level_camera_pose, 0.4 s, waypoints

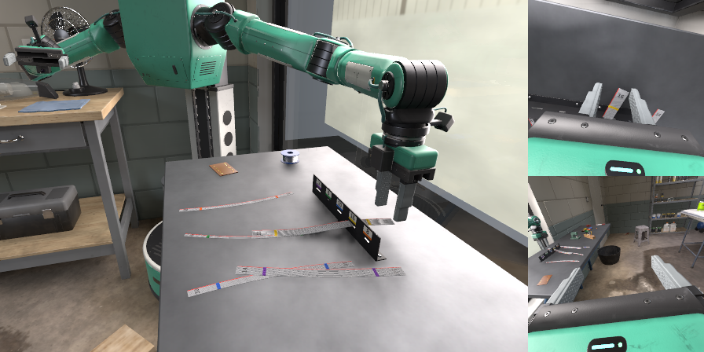R -613 63 894, 39 10 -92, -91 -9 -39, 110. L 223 278 488, 0 100 0, 26 0 -97, 45. Camera 1173, 0 41 91, 100 1 0
R347516474539510408409491461110 L556569372500600500526500403045

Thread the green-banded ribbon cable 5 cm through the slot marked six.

L538561372500600501523501403016
